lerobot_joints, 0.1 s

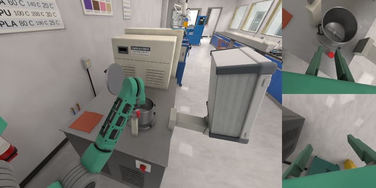R joints -14 -45 94 66 116 153 130, 378 -140 973, 0 0 -100, 0 -100 0, 104. L joints 28 -14 77 68 113 133 161, 434 550 1103, 22 47 -86, 92 -40 2, 33. Torso joints 302. Base. Head 63 35. Camera 240 79 1543, 37 74 -57, 89 -45 0
{"right_j1.pos": -14.2, "right_j2.pos": -45.1, "right_j3.pos": 93.9, "right_j4.pos": 66.0, "right_j5.pos": 115.7, "right_j6.pos": 153.0, "right_j7.pos": 129.8, "right_grip.pos": 100, "left_j1.pos": 27.8, "left_j2.pos": -13.6, "left_j3.pos": 77.3, "left_j4.pos": 67.8, "left_j5.pos": 112.6, "left_j6.pos": 132.5, "left_j7.pos": 161.2, "left_grip.pos": 31, "t1.pos": 301.6, "forward.pos": 0.0, "left.pos": 0.0, "turn_left.pos": 0.0, "pan.pos": 63.4, "tilt.pos": 34.7}

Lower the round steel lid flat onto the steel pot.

{"right_j1.pos": -14.2, "right_j2.pos": -45.0, "right_j3.pos": 93.9, "right_j4.pos": 65.9, "right_j5.pos": 115.6, "right_j6.pos": 153.0, "right_j7.pos": 129.8, "right_grip.pos": 100, "left_j1.pos": 34.3, "left_j2.pos": -11.3, "left_j3.pos": 82.6, "left_j4.pos": 64.9, "left_j5.pos": 114.6, "left_j6.pos": 139.0, "left_j7.pos": 150.5, "left_grip.pos": 31, "t1.pos": 301.5, "forward.pos": 0.0, "left.pos": 0.0, "turn_left.pos": 0.0, "pan.pos": 63.4, "tilt.pos": 34.7}
